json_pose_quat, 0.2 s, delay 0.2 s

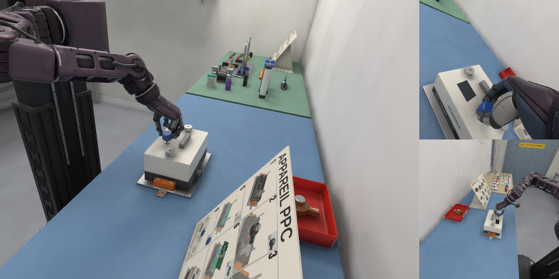R 463 -84 991, 0 -1 -100, 86 51 0, 19, tips 14 21 104, 20 50 105, 4 55 105, -9 36 47, -18 35 43. Base. Camera 806 -632 1358, -31 80 -50, 90 42 11
{"arm": {"position": [0.463, -0.084, 0.991], "rotation": [0.002, 0.496, 0.868, -0.002], "gripper": 0.019, "thumb": [0.014, 0.021, 0.104], "index": [0.020, 0.050, 0.105], "middle": [0.004, 0.055, 0.105], "ring": [-0.009, 0.036, 0.047], "little": [-0.018, 0.035, 0.043]}, "base": [0.000, 0.000, 0.000]}

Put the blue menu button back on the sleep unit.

{"arm": {"position": [0.460, -0.083, 0.985], "rotation": [0.016, 0.496, 0.868, 0.018], "gripper": 0.004, "thumb": [0.014, 0.041, 0.098], "index": [0.018, 0.043, 0.102], "middle": [0.004, 0.044, 0.100], "little": [-0.018, 0.035, 0.042]}}
